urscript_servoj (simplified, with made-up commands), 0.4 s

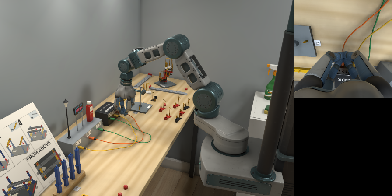R joints 46 -31 31 93 -1 52 -55, 604 -225 48, 6 -1 -100, 75 66 4, 2, tips 0 -7 159, 9 0 159, 0 14 156, -13 0 156. Torso joints 522. Base. Camera 145 1154 780, 22 -89 -41, -97 -25 2
servoj([0.7972, -0.5463, 0.5484, 1.6166, -0.0162, 0.9135, -0.9526])
rq_move(252)
set_thumb([0.000, -0.007, 0.159])
set_index([0.009, 0.000, 0.159])
set_middle([0.000, 0.014, 0.156])
set_ring([-0.013, 0.000, 0.156])
set_torso([0.522])
set_base([0.000, 0.000, 0.0000])

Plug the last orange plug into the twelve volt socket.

servoj([0.8010, -0.5510, 0.5400, 1.6272, -0.0175, 0.8971, -0.9509])
rq_move(215)
set_thumb([0.000, -0.025, 0.158])
set_index([0.023, 0.000, 0.157])
set_middle([0.000, 0.023, 0.158])
set_ring([-0.023, 0.000, 0.158])
